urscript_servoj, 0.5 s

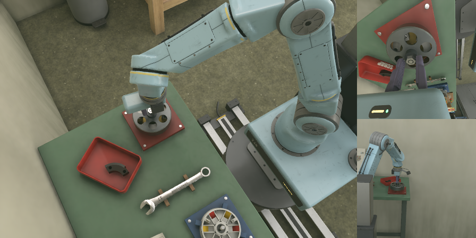R joints 50 21 24 107 -28 63 -116, 454 -234 905, 0 0 -100, -98 20 -1, 25. Torso joints 380. Camera 590 115 1692, -20 -34 -92, -86 51 1
servoj([0.8653, 0.3738, 0.4240, 1.8619, -0.4865, 1.0995, -2.0196])
rq_move(166)
set_torso([0.380])

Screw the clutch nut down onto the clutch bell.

servoj([0.9273, 0.3878, 0.4954, 1.8552, -0.5225, 1.1101, -2.3689])
